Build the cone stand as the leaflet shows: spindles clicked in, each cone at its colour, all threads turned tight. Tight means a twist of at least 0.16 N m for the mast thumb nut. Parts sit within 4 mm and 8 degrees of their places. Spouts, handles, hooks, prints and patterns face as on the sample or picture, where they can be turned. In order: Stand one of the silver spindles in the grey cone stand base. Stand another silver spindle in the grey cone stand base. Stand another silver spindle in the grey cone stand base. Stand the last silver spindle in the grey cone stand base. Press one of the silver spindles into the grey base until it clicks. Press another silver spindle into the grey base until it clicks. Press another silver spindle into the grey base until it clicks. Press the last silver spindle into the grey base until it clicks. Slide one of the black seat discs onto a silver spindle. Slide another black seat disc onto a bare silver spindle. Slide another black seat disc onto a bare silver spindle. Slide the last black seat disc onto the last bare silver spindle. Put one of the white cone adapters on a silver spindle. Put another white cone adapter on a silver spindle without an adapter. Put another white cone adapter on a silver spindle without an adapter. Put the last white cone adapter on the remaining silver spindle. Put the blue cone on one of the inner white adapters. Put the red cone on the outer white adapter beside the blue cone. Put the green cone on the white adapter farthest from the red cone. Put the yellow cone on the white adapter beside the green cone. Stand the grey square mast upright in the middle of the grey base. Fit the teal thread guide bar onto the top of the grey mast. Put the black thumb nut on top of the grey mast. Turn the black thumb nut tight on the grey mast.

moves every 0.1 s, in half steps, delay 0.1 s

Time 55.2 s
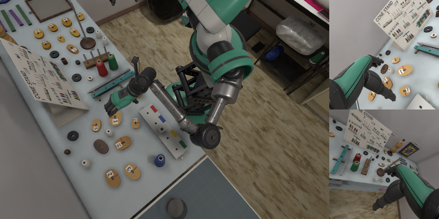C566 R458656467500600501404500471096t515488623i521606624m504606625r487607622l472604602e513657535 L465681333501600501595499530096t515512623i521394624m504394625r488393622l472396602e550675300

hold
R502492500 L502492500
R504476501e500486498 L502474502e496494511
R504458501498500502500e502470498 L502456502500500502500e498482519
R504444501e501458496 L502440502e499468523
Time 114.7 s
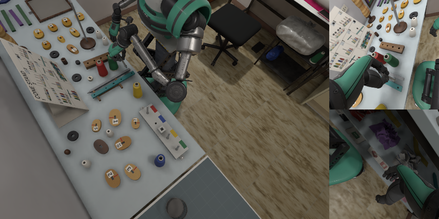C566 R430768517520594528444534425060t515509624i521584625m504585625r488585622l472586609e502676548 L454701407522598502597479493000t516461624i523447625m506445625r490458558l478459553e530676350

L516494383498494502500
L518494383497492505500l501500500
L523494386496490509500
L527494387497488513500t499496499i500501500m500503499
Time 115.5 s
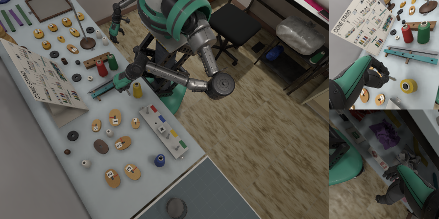C566 R430768516520594528444534425060t515509624i521584625m504585625r488585622l472586609e502676548 L466699361510600501599490506000t516461624i524447625m506445625r490458558l478459553e571644347

L576502411498492511500t499496499e568348546
L584502417500492508500
L587502423500492508500t499495498
L590508428499492506500
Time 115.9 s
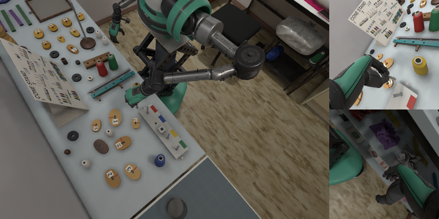C566 R430768517520594528444534425060t515509624i521584625m504585625r488585622l472586609e502676548 L481700344503600501599497512000t516461624i524447625m507445625r490458559l479460554e582617358

L587510439
L577514452
L558516466500500500500
L538518479
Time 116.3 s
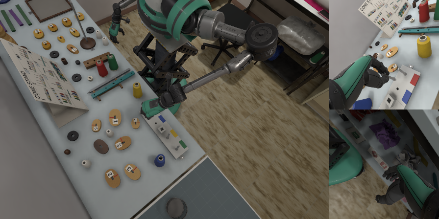C566 R430768517520594528444534425060t515509624i521584625m504585625r488585622l472586609e502676548 L498702332500600500599500515000t516461624i524447625m507445625r490458559l479460554e588612366

L521516491
L509510496
L502504500
hold
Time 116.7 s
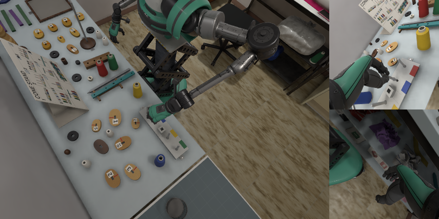C566 R430768516520594528444534425060t515509624i521584625m504585625r488585622l472586609e502676548 L502705330500600500599500515000t516461624i524447625m506445625r490458559l479460554e589612366

hold
hold
L500500500
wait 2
L503504503499500504500
L505508505499500506500
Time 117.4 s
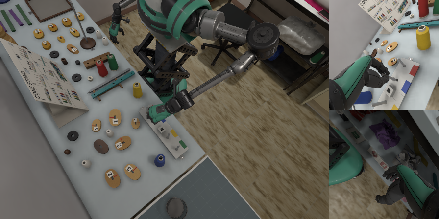C566 R430768516520594528444534425060t515509624i521584625m504585625r488585622l472586609e502676548 L502705331500600500599500515000t516461624i524447625m506445625r490458559l479460554e589613366

L506508507499498506500
L505508505
L502508502500500502500
L498508498
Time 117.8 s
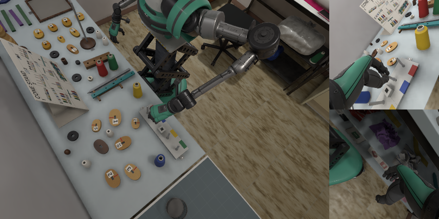C566 R430768517520594528444534425060t515509624i521584625m504585625r488585622l472586609e502676548 L503707331497600499599503515000t516461624i524447625m506445625r490458559l479460554e590613367

L497508497
L499508496
L500508498
L498508500
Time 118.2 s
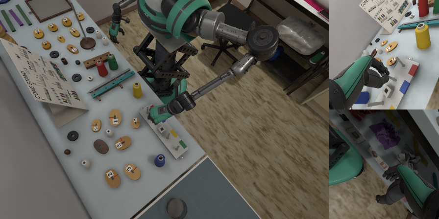C566 R430768516520594528444534425060t515509624i521584625m504585625r488585622l472586609e502676548 L503709331496600500599504515000t516461624i524447625m506445625r490458559l479460554e589615366

L498510500
L500510500
L502510500
L502510500
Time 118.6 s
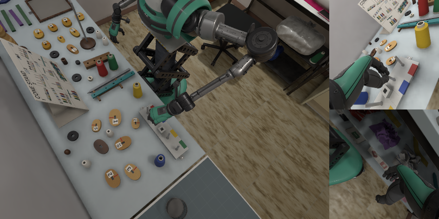C566 R430768516520594528444534425060t515509624i521584625m504585625r488585622l472586609e502676548 L503711331496600500599504515000t516461624i524447625m506445625r490458559l479460554e589616365

hold
L500502502
hold
hold
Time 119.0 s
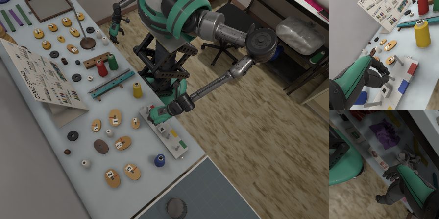C566 R430768516520594528444534425060t515509624i521584625m504585625r488585622l472586609e502676548 L503712331496600500599504515000t516461624i524447625m507445625r490458559l479460554e589616365

hold
R490476500496500493500 Lt499498499i499500500m500502499
R479452499493502485500 L498500498t500499500i500501500m500501500
R472434496491500479500 L496500499t500501500i500499500m500499500
R472432494493498477500 L494500499t500502500i500498500m500498500
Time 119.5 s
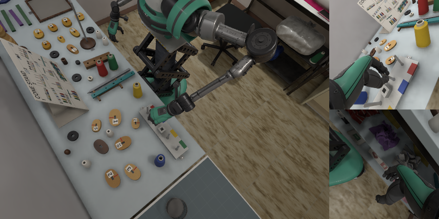C566 R428762516526593525446535424060t515509624i521584625m504585625r488585622l472586609e497675552 L503712331496600500599504515001t516462624i524447626m507444626r490458559l479460554e589616364

R476438493494496481500 Lt500502500i500497500m500497500
R482452494495498487500 L496494499t500503500i500496500m500497500
R491474496496500493500 L502470500t500509500i500489500m500492500r500500502l500500502
L511444504t499515500i500486500m500489500l500501504
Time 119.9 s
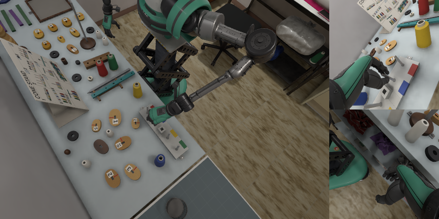C566 R424751515537591521451538421060t515509624i521584625m504585625r488585622l472586609e490675555 L502711331496600500599504515008t516465624i524444625m507441625r490458559l479460554e589615365

L535446519501496496500t499511500l500501504
L560470538502492491500t500505500r500500502
L575512549506488488500l500500502
L579546550505486487500t500499500r500500502
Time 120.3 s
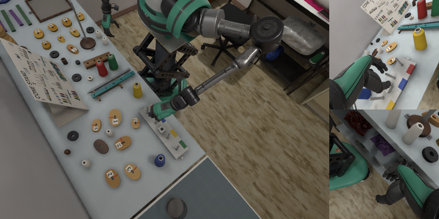C566 R424751515537590521452538421060t515509624i521584625m504585625r488585622l472586609e490675555 L510703336500600500598500519031t515477624i524431625m507431626r490459562l478461558e593607376

L577570550505486487500r500500502
L573576549505486487500r500500502
L569580550506488488500
L566582548505488487500r500501501
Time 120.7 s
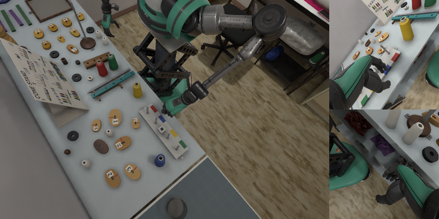C566 R424751515537590521452538421060t515509624i521584625m504585625r488585622l472586609e490675555 L526716346509600504595490528031t515476624i524431625m507431626r490459564l478461559e591602376

L565586549505490487500r500501501e441492429
L558590548505492487500e431512415
L550594546503494487500e442544415
L541598546503496487500r500500501
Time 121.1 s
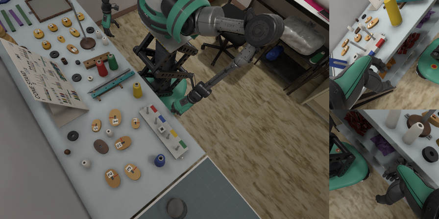C566 R424751515537590521452538421060t515509624i521584625m504585625r488585622l472586609e490675555 L539734356517598508592481534030t515476624i524431625m507431626r490460565l478461559e579605361

L525604546503498487500
L510606545503498485500
L501600541503496485500
L500588537503496487500
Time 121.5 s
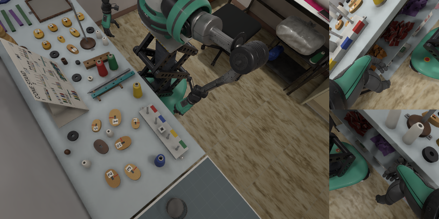C566 R424751515537590521452538421060t515509624i521584625m504585625r488585622l472586609e490675555 L543755365526596511589472535030t515476624i524431625m507431626r490460566l478461559e576626351

L505568530502496491500
L509546522501496494500
L507522511
hold
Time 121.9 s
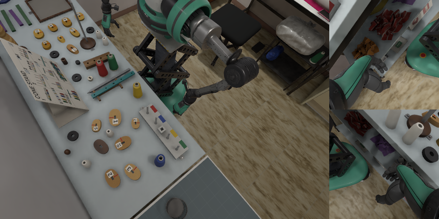C566 R424751515537590521452538421060t515509624i521584625m504585625r488585622l472586609e490675555 L545768371531594514586466537030t515476624i524431625m507431626r490460566l478461559e579638352

L500500500
hold
hold
B499501500
B498504500
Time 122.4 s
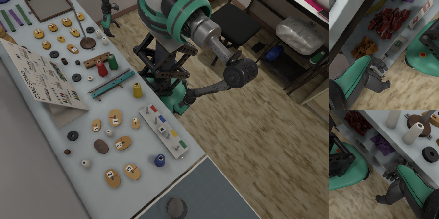C566 R424751515537590521452538421060t515509624i521584625m504585625r488585622l472586609e490675555 L545768371531594514586466537030t515476624i524431625m507431626r490460566l478461559e579638352

B497508500
R502498500 B496513500
B495517500
B493521500
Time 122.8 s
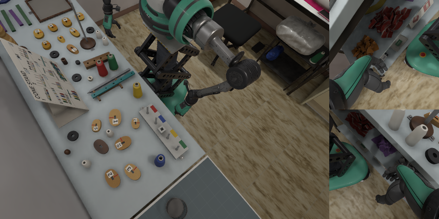C566 R428751512537590521452538421060t515509624i521584625m504585625r488585622l472586609e494675553 L549768369532594513586466537030t515476624i524431625m507431626r490460566l478461559e583638349

B492524501
B491528501
B490532501
B488536500
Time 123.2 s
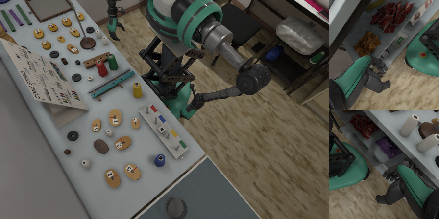C566 R438751505537590521452538421060t515509624i521584625m504585625r488585622l472586609e503675546 L558768362532594513586466538030t515476624i524431625m507431626r490460566l478461559e592638343

B487539500
B486541500
B485544501
B484547501
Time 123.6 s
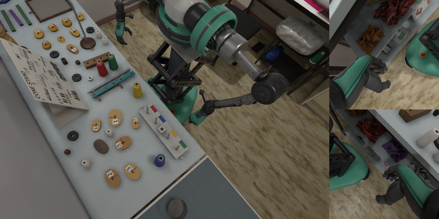C566 R452751496537590521452538421060t515509624i521584625m504585625r488585622l472586609e518675537 L573768353531594514586466538030t515476624i524431625m507431626r490460566l478461559e607638334

B484549501
B483550500
L500500500 B483552500
B482553500
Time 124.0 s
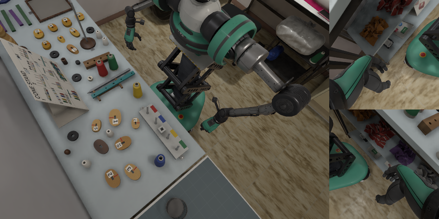C566 R470751484537590521452538421060t515509624i521584625m504585625r488585622l472586609e536675525 L591768341531594514586466538030t515476624i524431625m507431626r490460566l478461559e625638322

B482554501
B482554501
B482555501
B482554501
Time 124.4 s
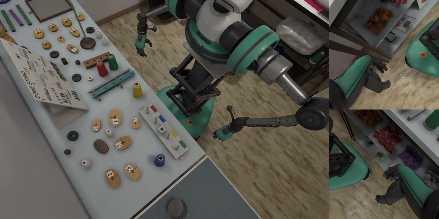C566 R489751471537590521452538421060t515509624i521584625m504585625r488585622l472586609e555675512 L611768328531594514586466538030t515476624i524431625m507431626r490460566l478461559e645638309

B482553501
B482552500
B483551500
B484550500
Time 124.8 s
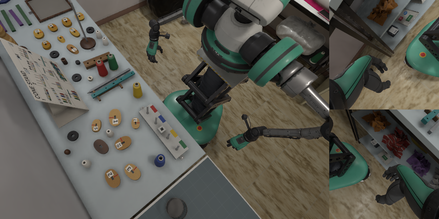C566 R508751459537590521452538421060t515509624i521584625m504585625r488585622l472586609e574675500 L630768316531594514586466538030t515476624i524431625m507431626r490460566l478461559e664638297

B485547501
B485545501
B485542501
B486540500
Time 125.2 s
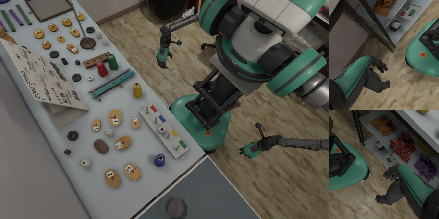C566 R524751448537590521452538421060t515509624i521584625m504585625r488585622l472586609e590675489 L646769306531594514586466538030t515476624i524431625m507431626r490460566l478461559e680638287

B488536500
B489533500
B490529501
B491526501
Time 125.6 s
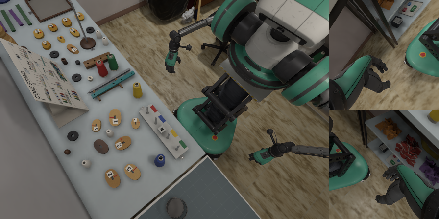C566 R537751440537590522452538421060t515509624i521584625m504585625r488585622l472586609e602675482 L659769298531594514586466538030t515476624i524431625m507431626r490460566l478461559e693638279

B493522500
B494518500
B496513500
B497509500
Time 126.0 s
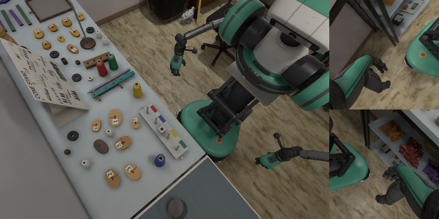C566 R543751436537590522452538421060t515509624i521584625m504585625r488585622l472586609e608675477 L666769294531594514586466538030t515476624i524431625m507431626r490460566l478461559e700638275

hold
hold
hold
hold
